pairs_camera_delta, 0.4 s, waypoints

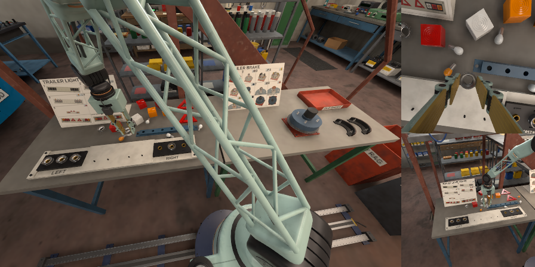R -425 -22 775, -1 63 77, 99 -11 10, 44. Base. Camera 675, 0 -63 -77

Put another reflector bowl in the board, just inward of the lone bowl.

position x=+143 y=+53 z=-41 rotation rx=+0.3 ry=+0.5 rz=+0.3 grip=-10 | base forward=+0 left=+0 turn_left=+0.0
